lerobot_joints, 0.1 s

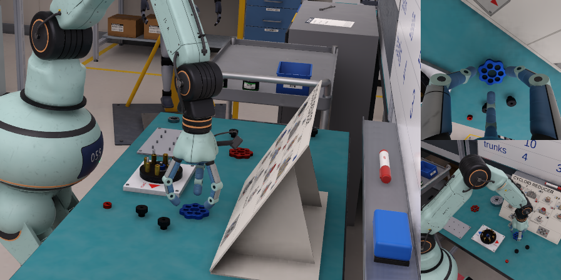R joints 36 34 103 8 37 46, 386 -298 37, 0 0 -100, 2 -100 0, 60, tips 0 -38 147, 33 19 147, -32 19 147. Torso joints 262. Base. Camera 662 -1606 656, -17 92 -34, 98 20 5
{"j1.pos": 36.0, "j2.pos": 34.0, "j3.pos": 102.6, "j4.pos": 8.5, "j5.pos": 36.6, "j6.pos": 46.1, "grip.pos": 42, "thumb_x.pos": 0.0, "thumb_y.pos": -37.9, "thumb_z.pos": 146.9, "index_x.pos": 32.8, "index_y.pos": 19.0, "index_z.pos": 146.7, "middle_x.pos": -32.4, "middle_y.pos": 19.3, "middle_z.pos": 147.2, "t1.pos": 262.0, "forward.pos": 0.0, "left.pos": 0.0, "turn_left.pos": 0.0}

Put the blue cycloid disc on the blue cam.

{"j1.pos": 35.9, "j2.pos": 34.1, "j3.pos": 102.7, "j4.pos": 8.5, "j5.pos": 36.3, "j6.pos": 46.2, "grip.pos": 42, "thumb_x.pos": 0.0, "thumb_y.pos": -37.5, "thumb_z.pos": 146.7, "index_x.pos": 32.9, "index_y.pos": 19.0, "index_z.pos": 146.7, "middle_x.pos": -32.5, "middle_y.pos": 19.4, "middle_z.pos": 147.1, "t1.pos": 262.0, "forward.pos": -0.2, "left.pos": -0.2, "turn_left.pos": 0.0}
